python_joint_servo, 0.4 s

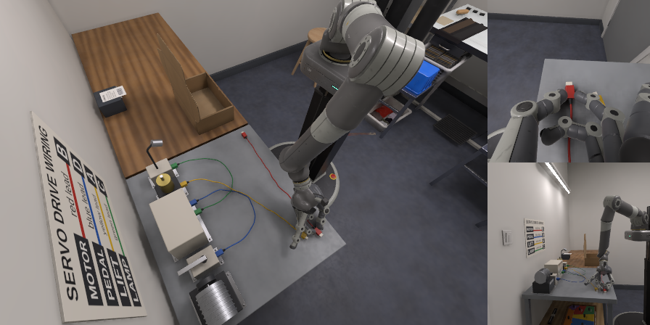R joints -43 69 -15 118 -32 -70 115, 421 364 824, 8 70 -71, 99 -11 0, 11, tips 0 -14 175, 30 125 157, 0 20 177, -30 -25 119. Torso joints 912. Camera 800 399 1669, -33 -42 -84, -80 61 1
arm.servo_j([-0.743, 1.198, -0.260, 2.057, -0.558, -1.214, 2.011])
arm.gripper.move(0.011)
arm.move_thumb(0.000, -0.014, 0.175)
arm.move_index(0.030, 0.125, 0.157)
arm.move_middle(0.000, 0.020, 0.177)
arm.move_ring(-0.030, -0.025, 0.119)
torso.move(0.912)

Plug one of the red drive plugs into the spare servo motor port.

arm.servo_j([-0.754, 1.077, -0.281, 2.176, -0.480, -1.205, 2.029])
arm.gripper.move(0.000)
arm.move_thumb(0.000, 0.003, 0.166)
arm.move_index(0.030, 0.128, 0.154)
arm.move_middle(0.000, 0.000, 0.170)
torso.move(0.911)
